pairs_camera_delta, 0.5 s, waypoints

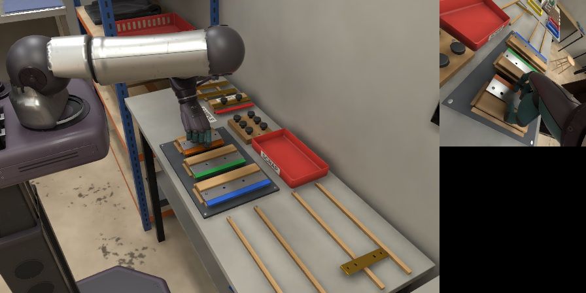R -59 -14 1127, -4 71 70, 46 63 -62, 17, tips 17 24 106, 17 69 109, 7 44 65, -10 42 57, -22 42 52. Base. Camera 1552, 0 -79 -61

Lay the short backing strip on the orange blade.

position x=+0 y=+0 z=+0 rotation rx=+0.7 ry=+0.1 rz=-0.1 grip=+9 thumb thumb_x=-2 thumb_y=-6 thumb_z=+0 index index_x=-1 index_y=+7 index_z=-1 middle middle_x=+0 middle_y=+0 middle_z=+5 ring ring_x=+0 ring_y=-1 ring_z=+4 little little_x=+1 little_y=-2 little_z=+3 | base forward=+0 left=+0 turn_left=+0.0
